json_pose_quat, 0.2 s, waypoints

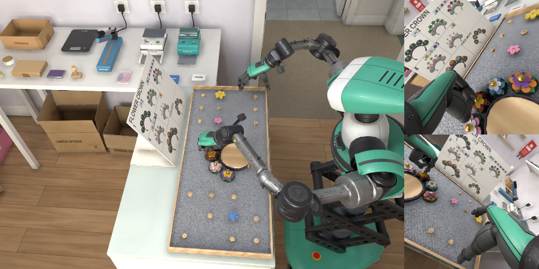R 445 -270 151, 0 0 -100, 100 1 0, 96, tips 15 -12 123, 24 106 124, 7 106 126, -10 40 66, -21 39 59. L 617 0 53, 3 -2 -100, -87 49 -3, 0, tips 21 -44 80, 17 -47 124, 6 -44 74, -10 -40 66, -22 -39 60. Base. Camera 515 883 1190, 10 -64 -76, -99 -9 -5
{"right": {"position": [0.445, -0.270, 0.151], "rotation": [0.001, -0.703, -0.711, -0.002], "gripper": 0.096, "thumb": [0.015, -0.012, 0.123], "index": [0.024, 0.106, 0.124], "middle": [0.007, 0.106, 0.126], "ring": [-0.010, 0.040, 0.066], "little": [-0.021, 0.039, 0.059]}, "left": {"position": [0.617, 0.000, 0.053], "rotation": [0.007, -0.507, 0.862, -0.015], "gripper": 0.000, "thumb": [0.021, -0.044, 0.080], "index": [0.017, -0.047, 0.124], "middle": [0.006, -0.044, 0.074], "ring": [-0.010, -0.040, 0.066], "little": [-0.022, -0.039, 0.060]}, "base": [0.000, 0.000, 0.000]}

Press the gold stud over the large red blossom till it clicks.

{"right": {"position": [0.448, -0.270, 0.150], "rotation": [0.001, -0.703, -0.711, -0.001]}, "left": {"position": [0.613, 0.004, 0.028], "rotation": [-0.001, -0.507, 0.862, 0.001], "thumb": [0.022, -0.044, 0.081], "middle": [0.006, -0.043, 0.075], "little": [-0.022, -0.039, 0.061]}}
